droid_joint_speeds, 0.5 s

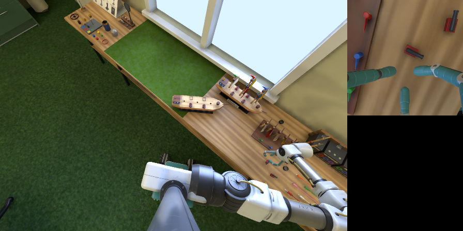R joints 55 99 -95 111 80 -52 -122, 285 -616 78, -1 0 -100, -73 68 1, 32, tips 0 -23 199, 19 11 199, -19 11 199. Torso joints 474. Base. Camera 29 -1 1193, 35 8 -93, 21 -98 -1

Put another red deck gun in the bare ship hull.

[0.02, -0.03, -0.10, -0.10, 0.02, 0.08, -0.12, 0.82, 0.000, 0.000, 0.000, 0.000, 0.000, 0.000, 0.000, 0.000, 0.000, 0.001, 0.000, 0.000, 0.000]
